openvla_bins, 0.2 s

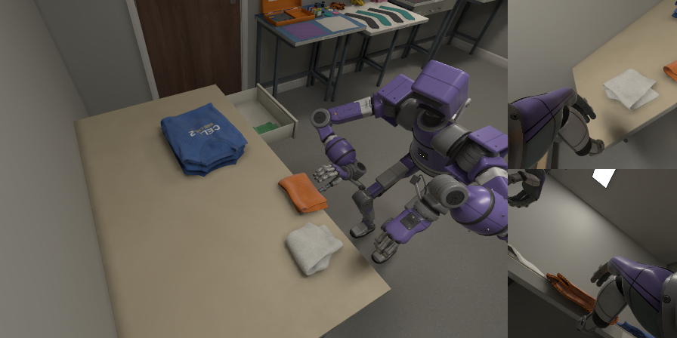R 267 64 1170, -84 52 -11, -24 -55 -80, 71, tips 15 4 124, 21 90 126, 4 90 125, -13 91 122. L 391 216 856, -2 69 73, 87 -34 35, 42, tips 15 -18 124, 21 -75 126, 4 -76 125, -13 -76 122. Base. Camera 1697, 2 -69 -73

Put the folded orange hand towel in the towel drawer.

125 130 127 128 127 129 188 128 128 128 128 128 128 128 127 128 128 128 128 128 128 128 128 128 128 112 128 128 128 128 128 128 128 128 128 128 128 128 128 128 128
